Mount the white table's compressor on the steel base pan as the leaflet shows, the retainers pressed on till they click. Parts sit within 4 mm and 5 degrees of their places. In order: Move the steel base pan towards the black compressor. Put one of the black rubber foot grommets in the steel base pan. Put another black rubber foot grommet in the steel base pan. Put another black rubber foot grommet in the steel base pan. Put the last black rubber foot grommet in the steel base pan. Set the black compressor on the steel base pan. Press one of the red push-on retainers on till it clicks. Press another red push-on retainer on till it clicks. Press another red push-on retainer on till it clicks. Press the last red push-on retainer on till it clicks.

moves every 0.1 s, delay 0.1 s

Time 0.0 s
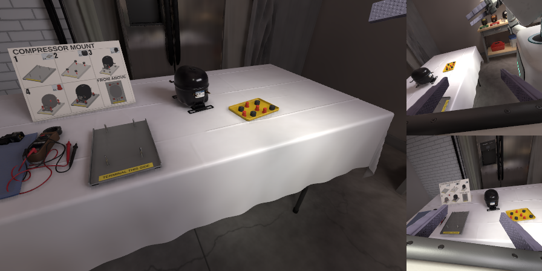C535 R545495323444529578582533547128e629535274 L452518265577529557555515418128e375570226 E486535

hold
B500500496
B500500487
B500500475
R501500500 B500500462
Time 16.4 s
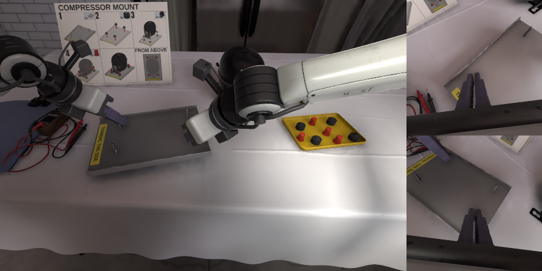C543 R492585341459577549576499565006e587506288 L444586359524585548590500456006e378545273 E503544

R500497475500502501500 L532497518501517500500e521503523
R498497477500502501500 L534496516501518500500e524502524
R497497479500503501500 L537496514501518500500e525501523
R494497481500503501500 L538496512502518500500e527500523
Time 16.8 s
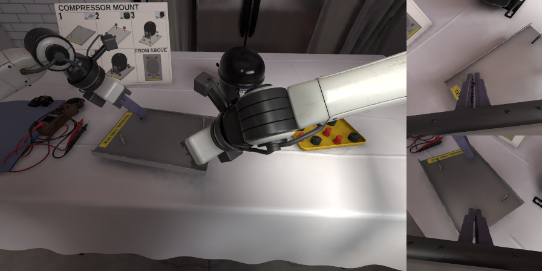C543 R493586330461577551579499561006e588504287 L458586368536584539575499433005e387546284 E503544

R492497483500503501500 L540496509501518500500e529500521
R491497486500503501500 L541496507501517500500e532499521
R490498489500503501500 L542496504502517500500e532499519
R490498492500503501500 L542496501501518499500e533498517
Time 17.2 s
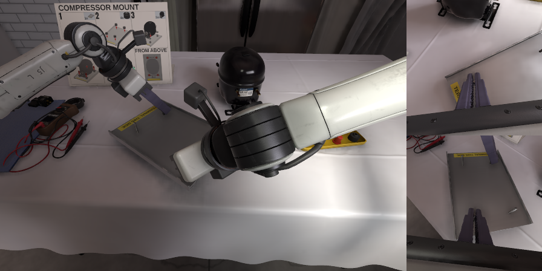C543 R490585323464577553582499557006e583504288 L475586373546584528554499416005e401546294 E503544

R489497494500503501500 L542496498501518499500e534498515
R490497497500503501500 L540495496501516500500e534496513
R491499499501502501500 L536497494501514500500e530496510
R493501501501502500500 L530499494501512499500e525498507
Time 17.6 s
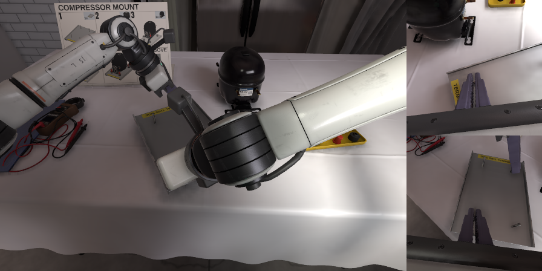C543 R486585320467577554585500552006e577503290 L493586373552584515529499404006e417545301 E503544

R493503501500502500500 L525502493501511500500e522499505
R495503502 L521502493501509500500e518498504
R497504501500501501500 L517503494501507500500
R498503501 L511503495501505499500
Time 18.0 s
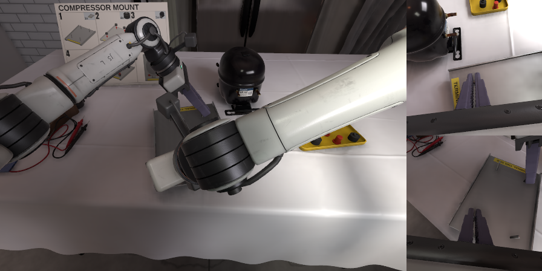C543 R483588321469577555587500550006e572505292 L504588370554584506512500401005e428544304 E503544

R498501501 L507500496
L503498498500501500500
R500497500
R500497499501500500500
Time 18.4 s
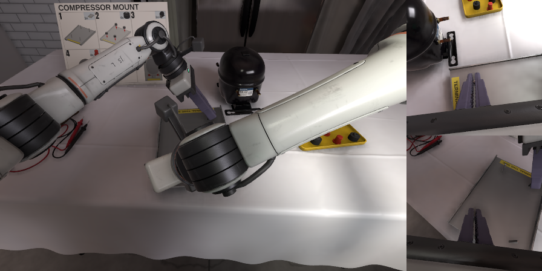C543 R482590322469577555587500549005e571506293 L508590369554584503507499400005e431545304 E503544

hold
R500497499
hold
hold
R501496499 L500495498
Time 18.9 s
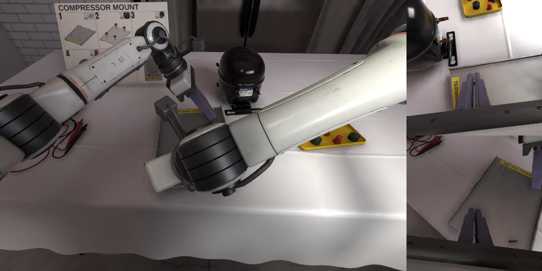C543 R482590322469577555587500549005e571506293 L508590369554584503507499400005e431545304 E503544

hold
hold
L499496499
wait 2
R500501499 L499499499
R500504499 L499503499
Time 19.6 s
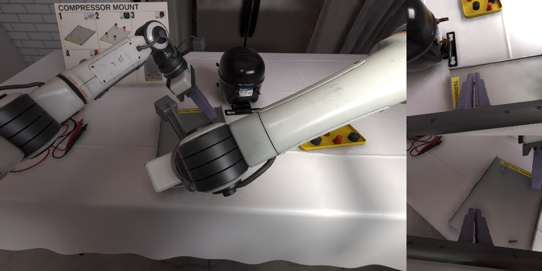C543 R482589322469577556587500549005e571506293 L508590369554584503507500400005e431545304 E503544

R501505499501500500500 L499504499
R501502500 L499502499
R500500499
R500498499 L499497498500500500500
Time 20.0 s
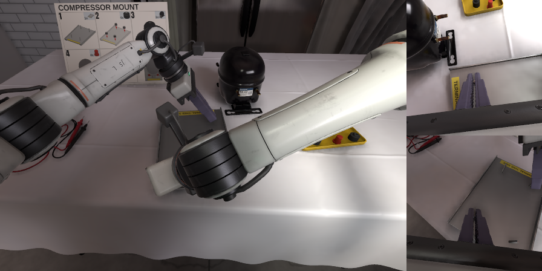C543 R482592322469577556587500549005e571508293 L508592369554584504507500400005e431546304 E503544

hold
hold
R500499500501500501531 L500499499500500500531
hold
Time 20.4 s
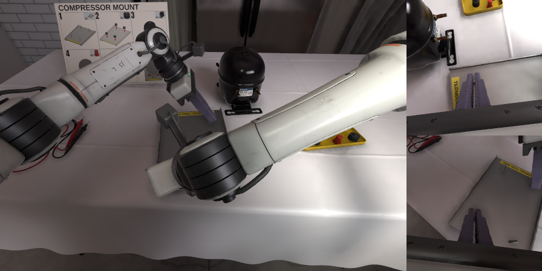C543 R482592322469577556587500549005e570508293 L508592369554584504507500400005e431546304 E503544

R500498500
R500498499500500500500
R501502499
hold
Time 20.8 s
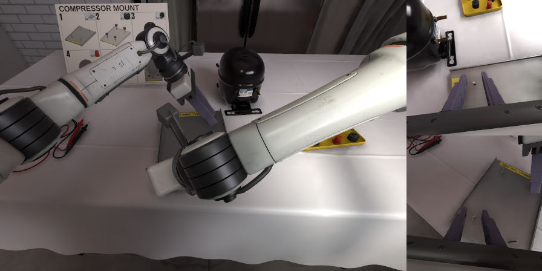C543 R482592322469576556587500549036e571509294 L508592369554584504507500400036e431546304 E503544

R500498499 L500499500
R500487499e501489495 L500487500
R502475501e505480491 L498475500
R512470505500502500500e515481489 L487472501
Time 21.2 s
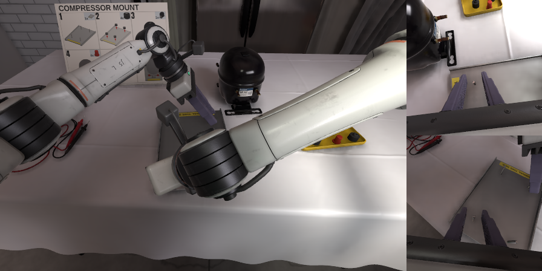C543 R482590322469577556587500549036e571506293 L508590369554584504507500400036e431545304 E503544

R523472512499505499500 L475476502
R534482519499507499500 L463484502
R542492523499508500500 L454490502
R546501525499509500500e533502489 L451493503
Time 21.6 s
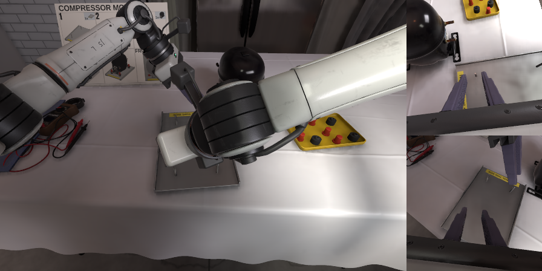C543 R491578327473577558590500543036e580500288 L498580370554584504507500400036e425541304 E503544

R546504525499509499500e529503489 L451494503
R546504524499509499500e528505489 L451494503
R547505523498509499500e527506489 L452493503
R547504522498509499500e525506488 L453493503
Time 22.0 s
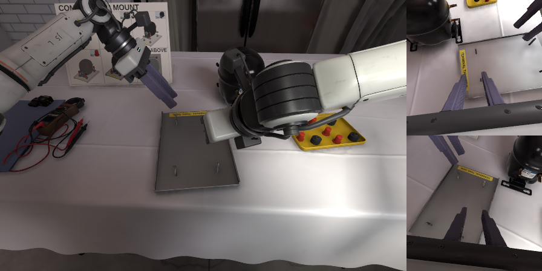C543 R511579338481578559595500531036e594502283 L476577371554584504507500400036e413540301 E503544

R548504521499509499500e524506487 L454494503
R548503520499509499500e522506487 L462495502
R548503520499510500500e520506487 L472496502
R549504519499510500500e519507487 L485498501
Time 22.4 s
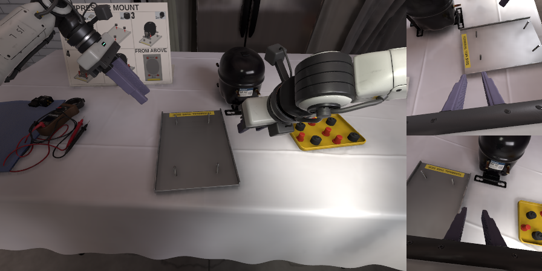C543 R532581347489580559598500518036e605505278 L457574372555584504507500400036e407537298 E503544

R548504519499509499500e517507488
R548505519499509499500e514507490 L500500500
R548506519499509500500e512507491
R548506518499509500500
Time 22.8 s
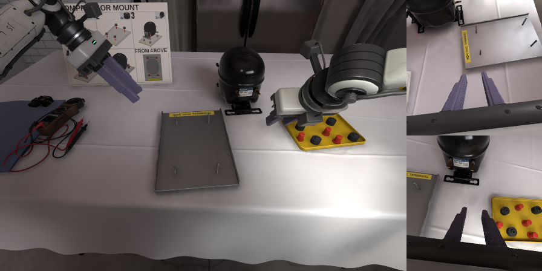C543 R554583356498581559600500504036e613508272 L453574373554584504507500400036e406536298 E503544

R545505518499509500500
R537503515499507500500
R528502512500505499500
R515501506500503499500
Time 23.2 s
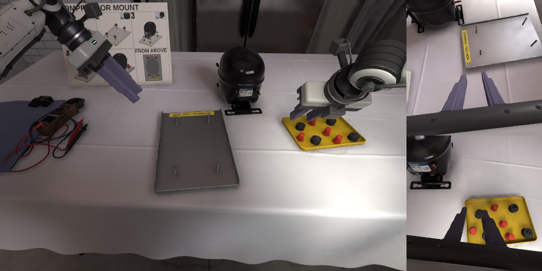C543 R573585363504582557600501492036e617512269 L453574373554584504507500400036e406536298 E503544

R505500502
hold
hold
hold
hold
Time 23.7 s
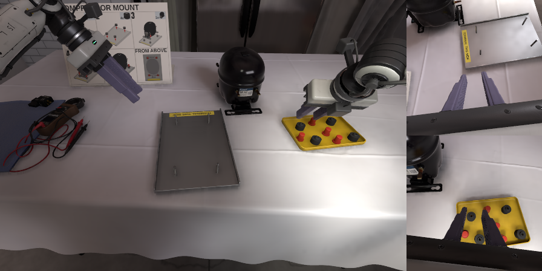C543 R577586365507582557599500489036e617512269 L453574373554584504507500400036e406536298 E503544

R499500500 L500501500
L500501501
hold
hold
hold
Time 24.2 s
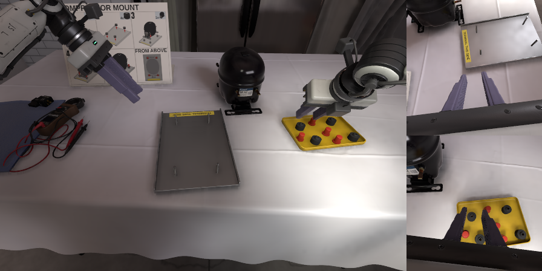C543 R577586365507582557599500489036e617512269 L453574373554584504507500400036e407536298 E503544

R498510504
R497520507
R498523505e495506508
R500518502e497504505
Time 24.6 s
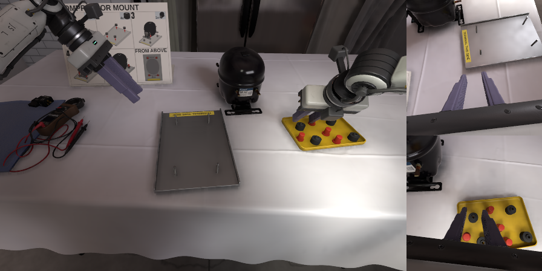C543 R576591367507582557599500489036e616514271 L453574373554584504507500400036e407536298 E503544

R500510501
hold
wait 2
R500500500500500500497
R500500500500500500496
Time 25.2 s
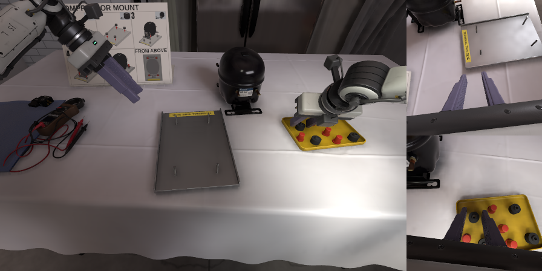C543 R576595367507582557599500489036e615515273 L453574373554584504507500400036e407536298 E503544

hold
hold
R500500499500500500497
hold
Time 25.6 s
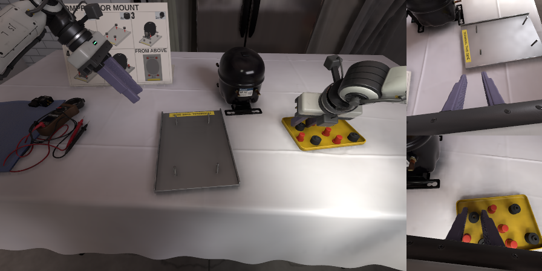C543 R576595367507582557599500489029e615515273 L453574373554584504507500400036e406536298 E503544

R500500500500500500497
hold
R500500500500500500497
R500500500
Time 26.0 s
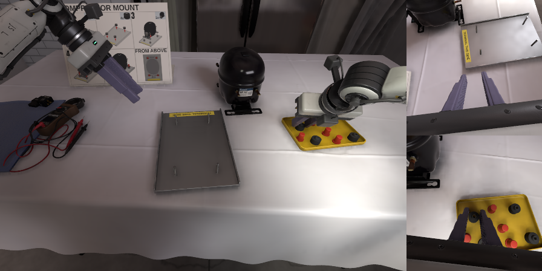C543 R576595367507582557599500489025e615515273 L453574373554584504507500400036e406536298 E503544

hold
hold
R498492500500500500497
R496478500500499500496
R484471500500497500508
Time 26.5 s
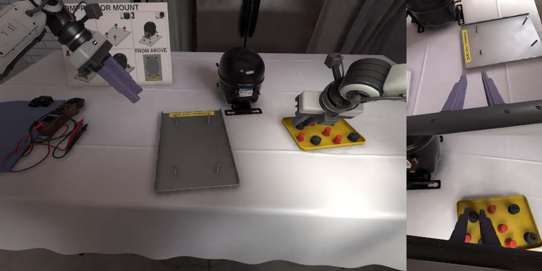C543 R575593367506582557599500489024e615515273 L453574373554584504507500400036e406536298 E503544

R467473499500494500500
R452480498500491500508e482485511
R446489498500490500500
R444496498500490500500
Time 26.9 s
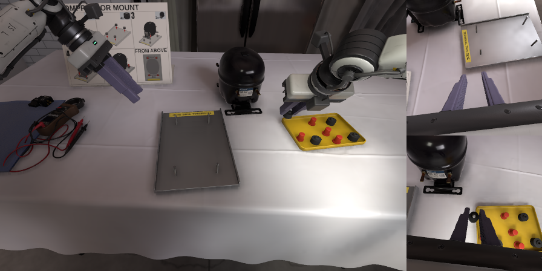C543 R559582366501582557600500499023e611509275 L453574373554584504507500400036e407536298 E503544

R444500497500490501500
R444500497500490501500
R444500497500489500500e472497517
R444500497501489500500e470496516
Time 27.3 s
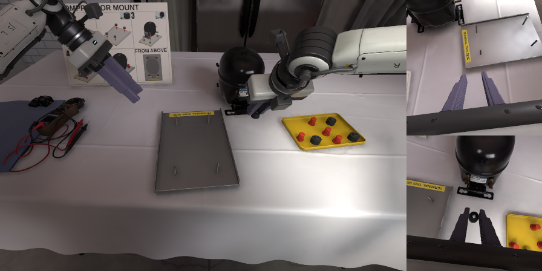C543 R535582365492582557599500514023e600508282 L453574373554584504507500400036e406536298 E503544

R444498496501489501500e470498514
R444498496500489501500
R444498495500489500500 L500500500
R444499496500489500500
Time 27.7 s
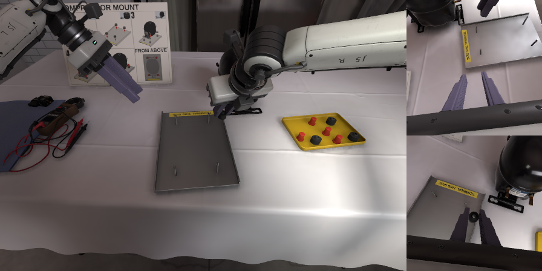C543 R510581363482582555595500531023e586507289 L453574373554584504507500400036e407536298 E503544

R445500496500488500500
R451501496500489501500
R460500497500492501500e474504506
R474500498500495500500e482501503
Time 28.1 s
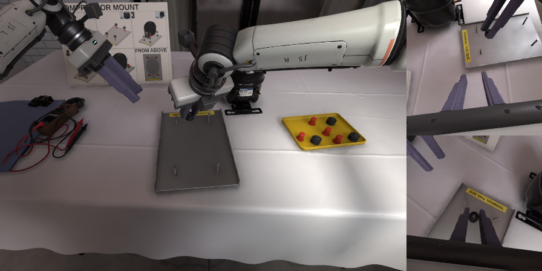C543 R487581362474582551589500546023e572510294 L453574373554584504507500400036e407536298 E503544

R489500499
R498500500
hold
hold
hold
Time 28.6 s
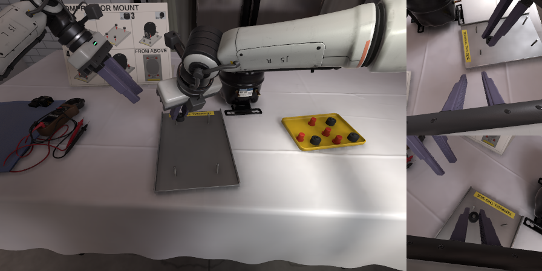C543 R482582361473582550588500548023e567511295 L453574373554584504507500400036e406537298 E503544

hold
R501500501
hold
R501500500
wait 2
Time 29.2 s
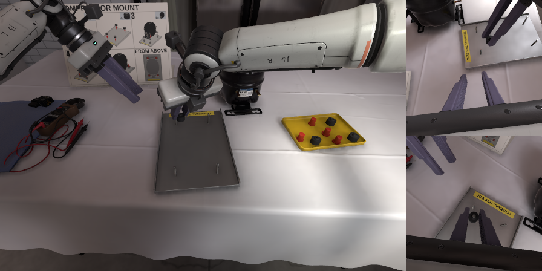C543 R483582361473582550588500548023e567511295 L453574373554584504507500400036e406536298 E503544

R495500509
R489501517
R488504518
R491506515
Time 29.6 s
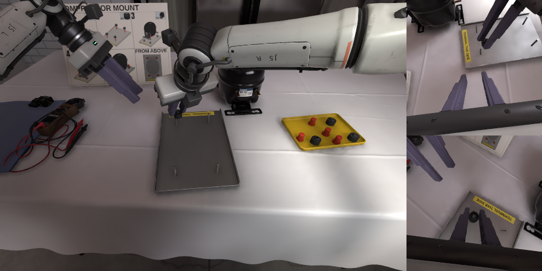C543 R480582366473582550587500548023e564513296 L453574373554584504507500400036e406536298 E503544

R495507509
R499509503
R500512501
R500515500
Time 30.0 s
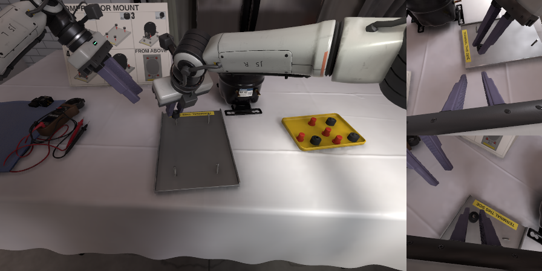C543 R478585369473582550588500548024e560516297 L453574373554584504507500400036e406536298 E503544

R500518500
R500517500
R500511500
R500504500500500500508
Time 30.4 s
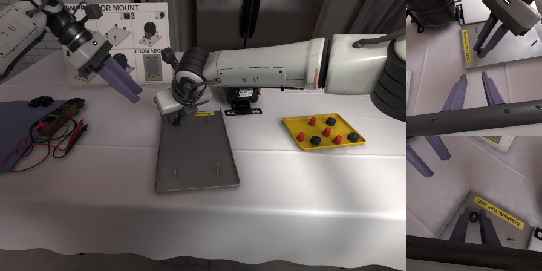C543 R478593369473582550588500548024e559520298 L453574373554584504507500400036e406536298 E503544

hold
hold
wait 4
R501500500500500500511
hold
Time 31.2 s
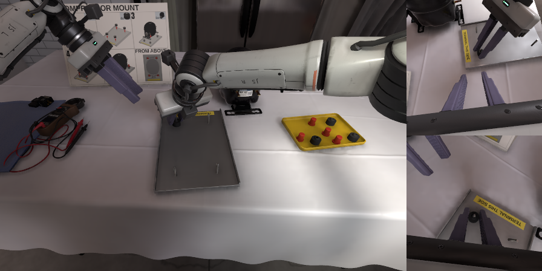C543 R478593369473582550588500548025e559520298 L453574373554584504507500400036e406536298 E503544

hold
hold
R502492498
R505479495
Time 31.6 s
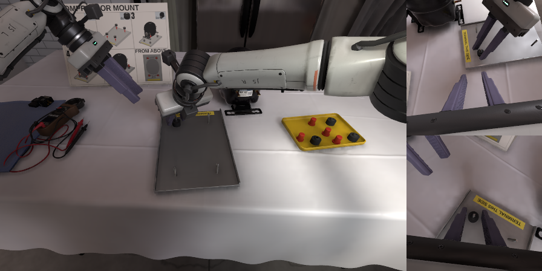C543 R478593369473582550587500548036e559520298 L453574373554584504507500400036e406536298 E503544

R516471495500502500500
R531469498500505500500
R543474500500507501500e533478490
R549482500500508500500
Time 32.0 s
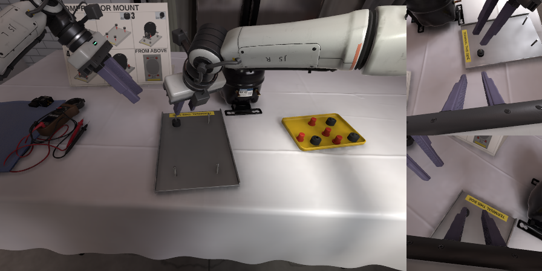C543 R488580368475582552590500544036e567513296 L453574373554584504507500400036e406536298 E503544

R552492501500508500500
R554500501500508500500
R555505502500509500500
R554507502500509500500
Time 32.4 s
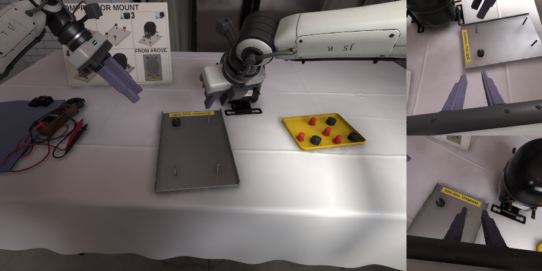C543 R511577368481581555595500533036e583508290 L453574373554584504507500400036e406536298 E503544

R554509502500509500500e531501486
R554509503500509499500e528502486
R554507503500510499500e526503486
R554507502500510500500e525503485
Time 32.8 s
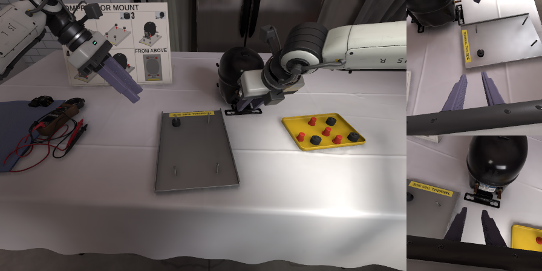C543 R535581369489581558598500519036e597509284 L453574373554584504507500400036e406536298 E503544

R555505503500510500500
R555504503499511500500
R555502503499511499500
R555502502500511499500e517502485
